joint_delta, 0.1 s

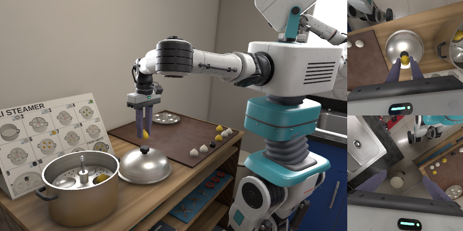R joints 146 76 -108 118 -59 115 -112, 300 -350 396, 0 0 -100, 34 94 0, 128. L joints 54 106 -64 120 94 -77 33, 289 485 165, 0 0 -100, -30 95 -1, 31. Torso joints 397. Base. Camera -519 868 558, 80 -51 -33, -52 -85 5

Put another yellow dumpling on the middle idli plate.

R500500500500500500500500 L503576477448547516390499 B500500500
